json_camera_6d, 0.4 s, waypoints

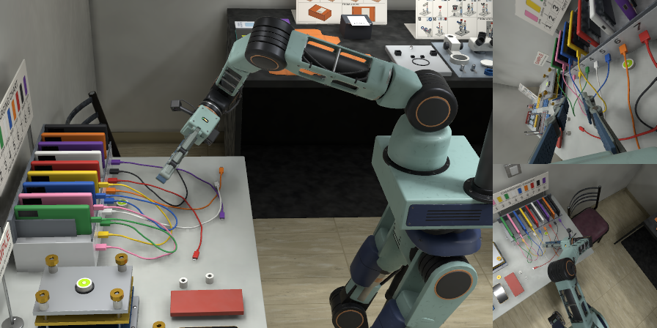R -194 20 1648, -51 77 -39, -33 24 91, 32. Base. Camera 1041, 4 -85 -53
{"arm": {"position": [-0.194, 0.020, 1.648], "rotation": [-0.795, -0.592, -0.135, -0.333, 0.240, 0.912], "gripper": 0.032}, "base": [0.000, 0.000, 0.000]}

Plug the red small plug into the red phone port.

{"arm": {"position": [-0.153, 0.034, 1.634], "rotation": [-0.680, -0.493, -0.543, -0.635, 0.025, 0.772], "gripper": 0.032}, "base": [0.000, 0.000, 0.000]}
